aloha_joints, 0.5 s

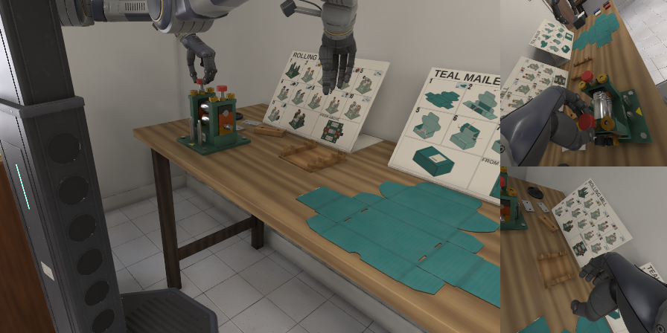R joints 106 100 -89 115 109 -50 -16, 374 -373 247, 0 0 -100, 94 35 0, 44, tips 15 17 124, 22 76 126, 4 76 126, -13 76 121, -27 78 109. L joints 50 86 -90 99 109 -60 -39, 438 98 202, 0 0 -100, -13 99 0, 24, tips 16 -27 124, 23 -66 125, 6 -67 125, -10 -42 56, -22 -41 51. Torso joints 584. Base. Camera -405 -717 411, 74 54 -41, 59 -81 0
[0.876, 1.509, -1.573, 1.733, 1.902, -1.053, -0.688, 0.25, 0.016, -0.027, 0.124, 0.023, -0.066, 0.125, 0.006, -0.067, 0.125, -0.010, -0.042, 0.056, -0.022, -0.041, 0.051, 1.854, 1.749, -1.560, 2.000, 1.905, -0.877, -0.282, 0.45, 0.015, 0.017, 0.124, 0.022, 0.076, 0.126, 0.004, 0.076, 0.126, -0.013, 0.076, 0.121, -0.027, 0.078, 0.109, 0.584, 0.000, 0.000, 0.000]

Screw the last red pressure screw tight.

[0.518, 1.484, -1.495, 1.278, 2.105, -1.699, -1.669, 0.10, 0.014, -0.041, 0.120, 0.022, -0.060, 0.124, 0.006, -0.060, 0.123, -0.010, -0.043, 0.056, -0.021, -0.042, 0.051, 1.857, 1.753, -1.550, 1.999, 1.913, -0.884, -0.283, 0.45, 0.015, 0.017, 0.124, 0.021, 0.077, 0.126, 0.004, 0.076, 0.126, -0.013, 0.076, 0.121, -0.027, 0.078, 0.109, 0.581, 0.000, 0.000, 0.000]
